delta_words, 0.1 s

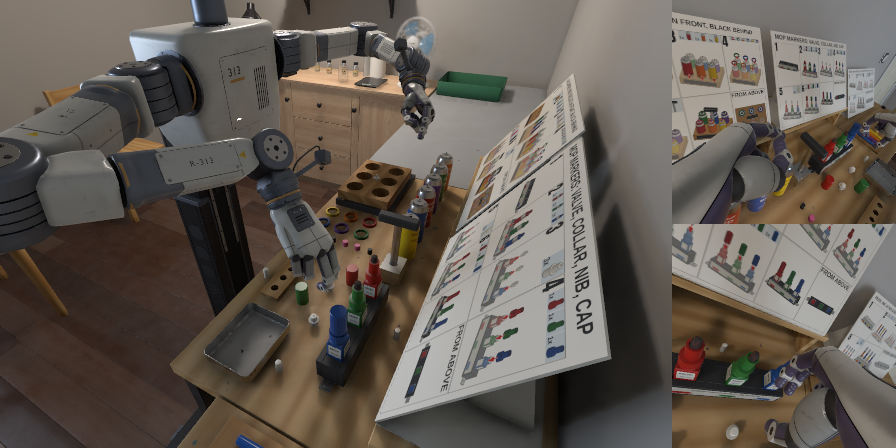R -38 434 435, 1 100 0, 61 -1 -79, 36, tips 15 21 125, 24 73 125, 7 72 126, -10 41 66, -21 39 59. L 159 318 805, -56 64 -52, -68 0 74, 0, tips 33 -78 95, 28 -110 121, 5 -40 64, -9 -38 59, -22 -37 55. Base. Camera 601, 0 60 80, 100 1 0

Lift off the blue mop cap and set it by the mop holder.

R right 14 up 14 near 26 cw 26 tipleft 1t500500500i500500500m500501500r500500500l500500500 L right 0t500500500i500500500m500500500r500500499l500500500 B500500500
